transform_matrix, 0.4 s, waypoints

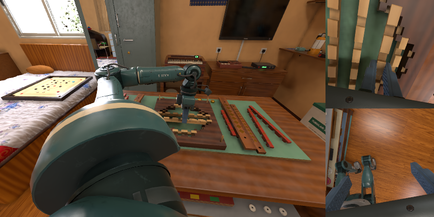R 350 -329 1141, 0 0 -100, 0 -100 0, 110. L 333 436 869, -12 -13 -98, -49 -85 18, 13. Base. Head 66 35. Camera 66 81 1230, 34 75 -57, 91 -41 0
right matrix: 1.000 0.000 0.000 0.350 0.000 -1.000 0.000 -0.329 0.000 0.000 -1.000 1.141; gripper: 0.110
left matrix: 0.864 -0.489 -0.120 0.333 -0.502 -0.855 -0.135 0.436 -0.036 0.176 -0.984 0.869; gripper: 0.013
base: 0.000 0.000 0.000
head: 1.149 0.607

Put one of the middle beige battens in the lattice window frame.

right matrix: 1.000 0.000 0.000 0.350 0.000 -1.000 0.000 -0.329 0.000 0.000 -1.000 1.142
left matrix: 0.864 -0.489 -0.118 0.333 -0.502 -0.855 -0.135 0.436 -0.035 0.176 -0.984 0.860; gripper: 0.007
